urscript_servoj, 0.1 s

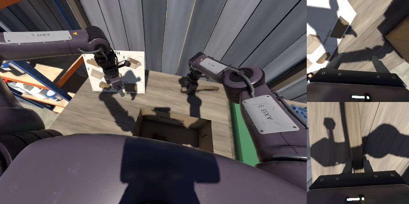R joints 82 2 -129 30 -60 28 22, 639 -157 37, 0 0 -100, -96 -29 0, 29. L joints 113 57 -121 110 -75 7 89, 448 281 189, 0 0 -100, -79 -61 0, 90. Torso joints 824. Base. Camera 123 14 678, 49 9 -87, 19 -98 0
servoj([1.4303, 0.0362, -2.2529, 0.5296, -1.0444, 0.4906, 0.3874]) # right
rq_move(189) # right
servoj([1.9747, 1.0008, -2.1153, 1.9252, -1.3039, 0.1285, 1.5459]) # left
rq_move(46) # left
set_torso([0.824])
set_base([0.000, 0.000, 0.0000])

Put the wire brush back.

servoj([1.4072, 0.0204, -2.2667, 0.4963, -1.0310, 0.4959, 0.3875]) # right
rq_move(255) # right
servoj([1.9741, 1.0000, -2.1154, 1.9245, -1.3035, 0.1287, 1.5459]) # left
